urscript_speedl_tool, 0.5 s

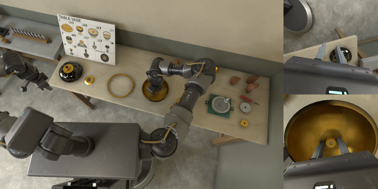R 39 1054 420, 0 100 0, 69 0 72, 43. L -622 917 410, 0 100 0, -69 0 72, 31. Base. Camera 1098, -5 93 35, 100 5 0

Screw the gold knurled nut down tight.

speedl(in_tool([0.000, -0.001, -0.001, 0.01, -0.01, -2.04]), a=5) # right
rq_move(156) # right
speedl(in_tool([0.000, 0.000, 0.000, 0.00, 0.00, 0.00]), a=5) # left
rq_move(184) # left
set_base([0.000, 0.000, 0.000])
